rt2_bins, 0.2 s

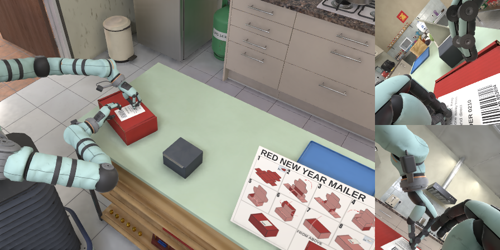R 516 -47 128, 76 26 -59, 62 -4 79, 32, tips 13 17 105, 18 62 105, 4 62 105. L 614 -32 96, 10 -19 -98, -44 87 -21, 0, tips 11 -39 99, 21 -38 104, 2 -40 104. Base. Camera 129 -1052 1102, 43 56 -71, 80 -60 1

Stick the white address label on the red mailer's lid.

0 128 97 142 129 127 142 116 128 128 128 128 128 128 128 128 128 139 128 128 128 128 128 255 128 128 128 128 128 128 128 128 128 128 128 128
